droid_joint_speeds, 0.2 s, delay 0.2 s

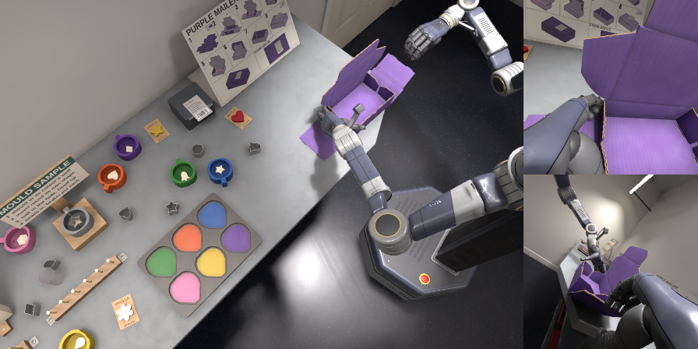R joints 55 33 -27 68 89 -104 -86, 468 -272 92, 18 56 -81, 24 77 59, 32, tips 15 23 125, 21 70 125, 4 70 125, -12 71 122, -27 73 109. L joints 49 66 -105 81 92 -24 40, 548 73 45, -13 -74 -66, -98 2 18, 96, tips 16 30 112, 22 -124 113, 4 -121 116, -12 -117 115, -27 -111 97. Torso joints 571. Base. Camera 360 817 1183, 23 -33 -92, -81 -59 1

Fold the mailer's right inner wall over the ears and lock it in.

[-0.22, 0.01, -0.07, -0.12, -0.03, 0.08, -0.13, 0.67, 0.000, 0.000, 0.000, 0.000, 0.000, 0.000, 0.000, 0.000, 0.000, 0.000, 0.000, 0.000, 0.000, 0.000, 0.000, 0.00, 0.00, 0.00, 0.00, 0.00, 0.00, 0.01, 0.00, 0.000, 0.000, 0.000, 0.000, 0.000, 0.000, 0.000, 0.000, 0.000, 0.000, 0.000, 0.000, 0.000, 0.000, 0.000, 0.000, 0.000, 0.000, 0.00]
